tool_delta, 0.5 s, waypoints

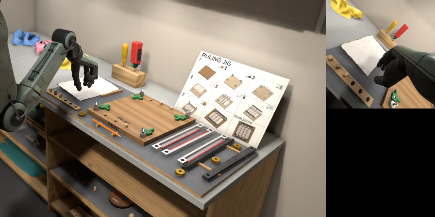R -278 552 1341, 3 100 5, 45 -6 89, 32, tips 19 31 149, 31 82 150, 8 81 150, -13 49 79. Base. Camera 1406, 5 42 91, 99 -12 0

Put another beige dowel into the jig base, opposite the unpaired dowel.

R580455507501501500501t500500500m500500500r500500500 B500500500
